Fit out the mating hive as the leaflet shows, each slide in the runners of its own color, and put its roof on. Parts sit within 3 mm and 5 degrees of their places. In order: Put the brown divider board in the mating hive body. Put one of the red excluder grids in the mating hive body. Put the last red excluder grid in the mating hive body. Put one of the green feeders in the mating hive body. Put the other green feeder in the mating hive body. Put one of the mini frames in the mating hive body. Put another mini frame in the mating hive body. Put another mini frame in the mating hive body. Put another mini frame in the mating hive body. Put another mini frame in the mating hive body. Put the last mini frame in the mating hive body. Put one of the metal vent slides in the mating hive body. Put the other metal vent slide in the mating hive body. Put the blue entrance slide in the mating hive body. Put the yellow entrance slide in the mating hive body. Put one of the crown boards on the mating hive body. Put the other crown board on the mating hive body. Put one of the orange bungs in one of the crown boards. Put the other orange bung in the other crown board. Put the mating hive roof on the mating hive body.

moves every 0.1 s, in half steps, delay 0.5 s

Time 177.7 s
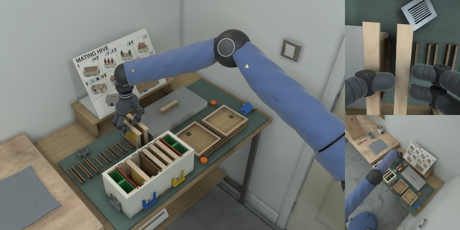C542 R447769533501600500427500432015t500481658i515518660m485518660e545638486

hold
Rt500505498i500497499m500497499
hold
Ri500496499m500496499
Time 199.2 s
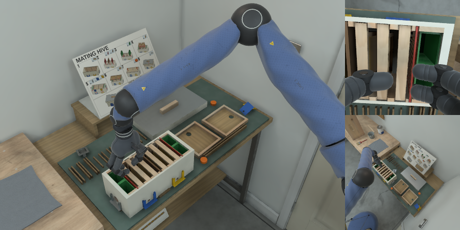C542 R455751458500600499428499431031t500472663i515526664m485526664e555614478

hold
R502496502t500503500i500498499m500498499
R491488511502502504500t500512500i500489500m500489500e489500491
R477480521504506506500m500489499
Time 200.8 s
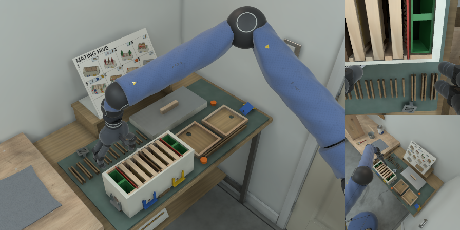C542 R438748473490599508420497440104t500432677i515559678m485558678e550616475

R470522530508508507500t500510500i500495500m500496500
R470520528508506507500t500512500
R470522528508506507500t500500499i500498500m500499500
R470522530506508508500t500502499i500495499m500496499
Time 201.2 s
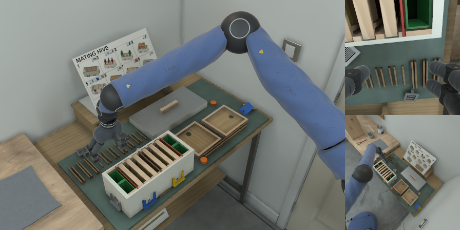C542 R429752481485598515417495445076t500444677i515543678m485542678e545620473

R470522530506508508500t500504500i500499500m500499500
R468522530509506509500t500505500
R468520528509506509500t500505500
R470520528508506507500t500501500i500499500m500499500
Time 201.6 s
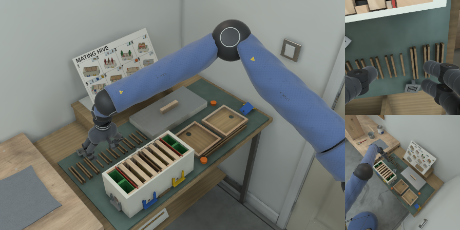C542 R423757487482596520414495449061t500455677i515539678m485539678e539625471

R470520528508506507500t500504499i500497499m500497499e460538476
R468522528508508507500t500502500i500501500m500501500
R468522528508508507500m500501500
R470522528508506507500
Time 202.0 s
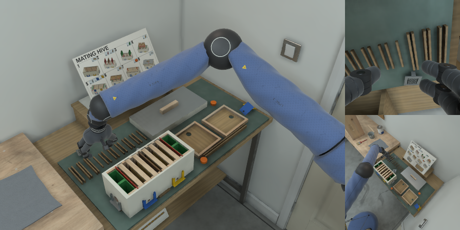C542 R415763493478594526412493453057t500458676i515537678m485538678e534632469

R470522528506506508500i500501500
R470520530507506510500
R468520530509506509500
R470522528508506507500
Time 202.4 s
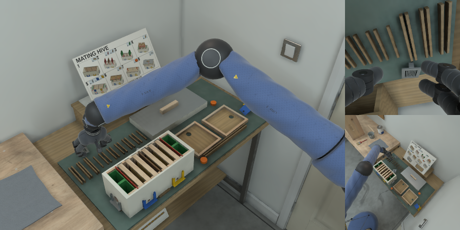C542 R408769500476591533410492458053t500461676i515536678m485537678e527638464

R473522522506506506500
R481518517506504506500
R491508509
hold
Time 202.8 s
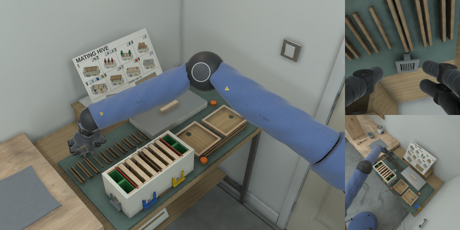C542 R400774507474588539408489462055t500461676i515538678m485537678e521646461

hold
hold
R504496500
hold
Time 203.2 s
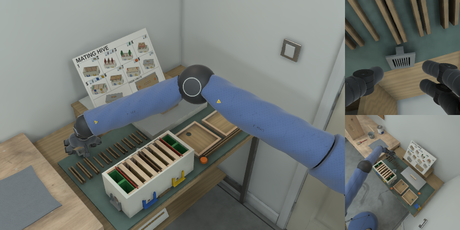C542 R394779512472585544407488465055t500461676i515538678m485537678e516653457

R504496502
hold
hold
hold
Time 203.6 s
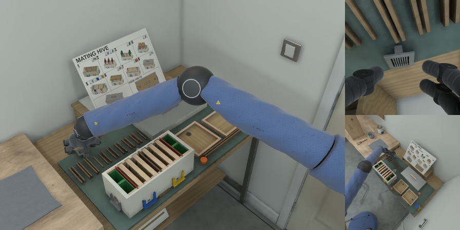C542 R394779512472585544407487465055t500461676i515538678m485537678e516653457

R506502500500502500500
R506510500
R506516502500502500500
R506518502
R504516500
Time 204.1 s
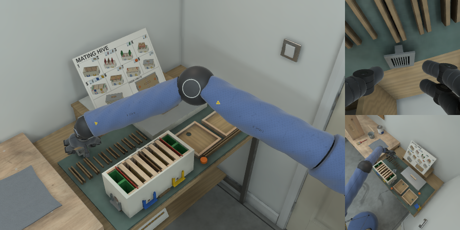C542 R394779512472585544407487465055t500461676i515538678m485537678e517653457

R504514498
R504508498
R504502498
R502498500
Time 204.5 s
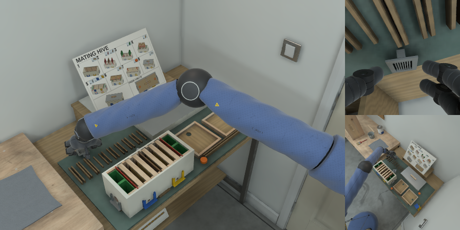C542 R395784513473585544407488466055t500461676i515538678m485537678e516656457

hold
hold
hold
hold
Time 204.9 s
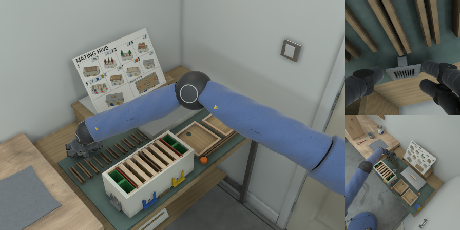C542 R395786513473585544407487466055t500461676i515538678m485537678e515657457

hold
R504494498
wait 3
Rt500504500i500495500m500496500
hold
Rt500504500i500495500m500496500
Rt500504500i500496500m500496500
Rt500502500i500498500m500499500
Rt500505499i500495499m500497500
